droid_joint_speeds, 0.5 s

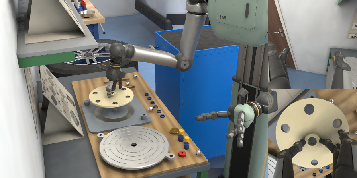R joints 9 1 38 103 -41 -103 147, 461 -465 122, 10 -17 -98, -83 -56 1, 36, tips 0 -28 144, 23 78 145, 0 26 146, -23 78 145. L joints -15 2 18 122 -31 -16 99, 578 261 307, 97 -21 -7, -22 -97 -11, 126, tips 0 76 145, 23 -102 129, 0 -74 147, -23 -102 129. Torso joints 865. Base. Camera 1357 813 916, -57 -69 -45, -76 65 -4

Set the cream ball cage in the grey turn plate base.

[-0.07, 0.02, -0.22, 0.02, 0.10, 0.04, 0.13, 0.83, 0.000, 0.000, 0.000, 0.000, 0.000, 0.000, 0.000, 0.000, 0.000, 0.000, 0.000, 0.000, 0.00, 0.00, 0.00, 0.00, 0.00, 0.00, 0.00, 0.00, 0.000, 0.000, 0.000, 0.000, 0.000, 0.000, 0.000, 0.000, 0.000, 0.000, 0.000, 0.000, 0.000, 0.000, 0.000, 0.000]
